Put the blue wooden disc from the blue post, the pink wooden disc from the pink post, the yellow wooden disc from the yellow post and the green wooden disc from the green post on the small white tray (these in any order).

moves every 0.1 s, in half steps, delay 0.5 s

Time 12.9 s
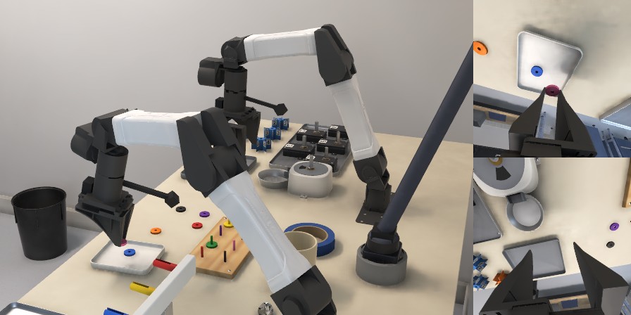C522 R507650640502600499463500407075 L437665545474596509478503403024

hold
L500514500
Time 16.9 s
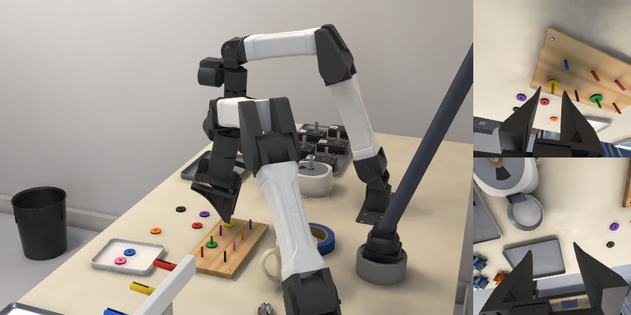C522 R507650640502600499463500407075 L495668582477597510477504403040

L501530496
L501528496
L500520498500500500480
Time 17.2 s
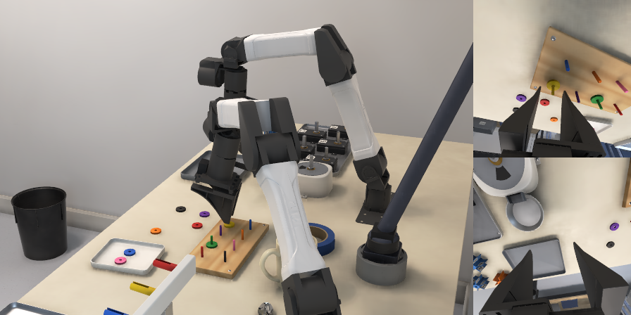C522 R507650640502600499463500407075 L495669583477597510477505403040

L500516498
hold
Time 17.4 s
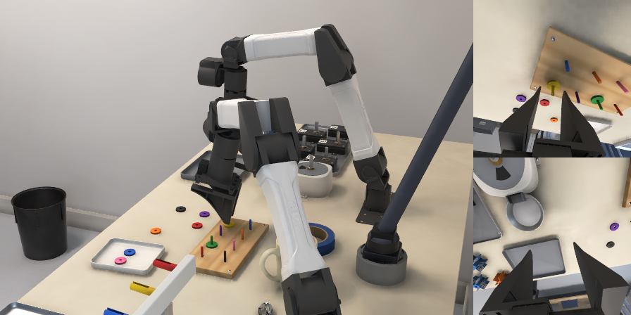C522 R507650640502600499463500407075 L495669582477597510478505403040

hold
L498512498
